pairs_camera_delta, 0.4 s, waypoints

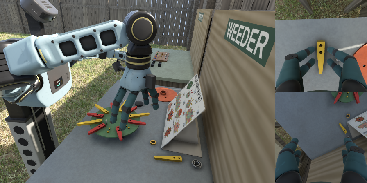R -4 57 454, -4 89 46, 69 -31 65, 112, tips 19 -66 131, 19 66 131, -19 66 131, -19 -66 131. L 12 -67 1398, -4 89 46, 96 16 -23, 30, tips 19 23 131, 19 -23 131, -19 -24 131, -19 24 131. Base. Camera 619, 3 -89 -46

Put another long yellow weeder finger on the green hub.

R: position x=+0 y=+0 z=+0 rotation rx=+0.3 ry=-0.6 rz=-0.3 ring ring_x=+0 ring_y=+0 ring_z=+0 | L: position x=-1 y=+17 z=+8 rotation rx=+0.2 ry=+0.3 rz=+0.0 grip=-12 thumb thumb_x=+0 thumb_y=-6 thumb_z=+0 index index_x=+0 index_y=+6 index_z=+0 middle middle_x=+0 middle_y=+6 middle_z=+0 ring ring_x=+0 ring_y=-6 ring_z=+0 | base forward=+0 left=+0 turn_left=+0.0
